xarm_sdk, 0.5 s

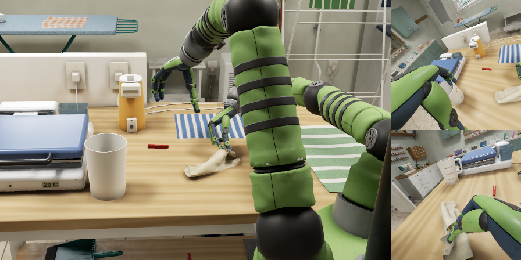R 653 -399 48, -59 42 -69, 64 76 -9, 0, tips 16 27 147, 15 44 144, 7 35 76. L 627 -115 315, 0 0 -100, -100 0 0, 118, tips 15 27 141, 23 -110 144, 6 -110 144. Camera -303 963 923, 56 -70 -44, -77 -64 3
right.set_servo_cartesian([652.6, -399.5, 48.0, -172.9, -46.0, 134.8])
right.set_gripper_position(0)
right.move_thumb(16.3, 27.5, 146.7)
right.move_index(15.4, 43.9, 144.0)
right.move_middle(6.5, 35.3, 75.9)
left.set_servo_cartesian([627.0, -115.1, 315.3, 179.9, 0.1, -90.0])
left.set_gripper_position(850)
left.move_thumb(15.1, 27.5, 140.9)
left.move_index(23.2, -110.2, 143.8)
left.move_middle(6.1, -110.3, 143.7)

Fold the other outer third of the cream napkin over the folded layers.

right.set_servo_cartesian([654.6, -402.4, 34.2, -172.9, -44.7, 137.3])
right.move_thumb(15.3, 32.4, 146.7)
right.move_index(15.2, 39.5, 141.9)
right.move_middle(7.1, 35.3, 72.9)
left.set_servo_cartesian([626.8, -115.1, 315.3, 180.0, 0.1, -90.0])
